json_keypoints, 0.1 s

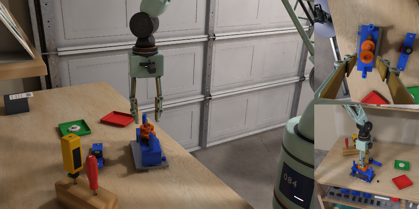R 495 -407 1019, 0 0 -100, 96 -29 0, 66. Camera 932 542 1482, -42 -83 -37, -89 45 0
{"arm": {"points": [495.1, -407.5, 1139.2, 453.7, -394.7, 1019.3, 535.9, -419.4, 1019.0]}}

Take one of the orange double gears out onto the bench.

{"arm": {"points": [494.7, -407.3, 1115.2, 453.6, -394.7, 995.2, 535.8, -419.4, 995.2]}}
